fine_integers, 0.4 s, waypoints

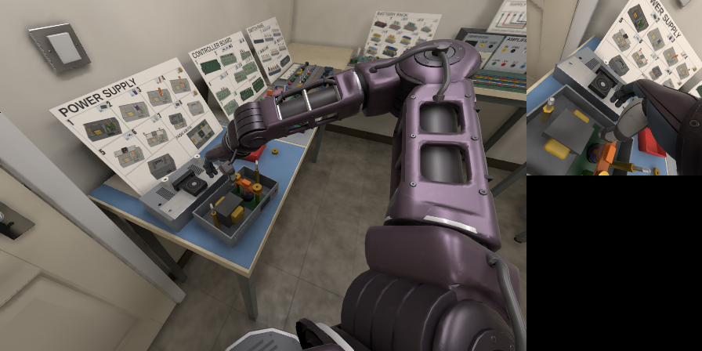R 476 -134 114, -1 0 -100, 90 44 -1, 49, tips 13 8 105, 20 70 105, 5 70 105, -9 34 55, -18 32 50. Base. Head -31 46. Camera 120 -44 483, 60 -36 -72, -51 -86 0
47624,-13420,11384,-16563,-26637,74,4893,1261,838,10450,2012,7028,10520,547,6954,10537,-864,3431,5488,-1820,3244,4994,0,0,0,-5375,7979

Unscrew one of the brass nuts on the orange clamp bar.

45916,-16260,11859,-24562,-19518,5,4877,1259,812,10449,2005,7024,10516,549,6929,10534,-869,3429,5442,-1805,3302,5025,0,-5,-3,-5368,7980
